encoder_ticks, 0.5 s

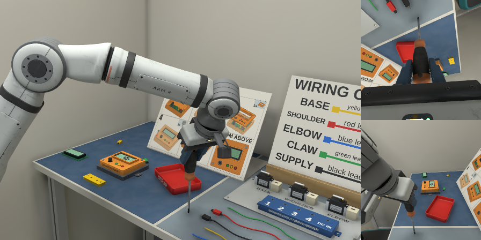R joints 49 27 80 30 87 -118, 492 -330 169, 25 49 -84, -89 45 0, 33. Torso joints 370. Camera -248 -787 566, 79 52 -32, 56 -83 2
2609,2355,2963,2393,3040,703,33,370

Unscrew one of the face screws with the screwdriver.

2492,2292,3006,2100,2908,868,29,370
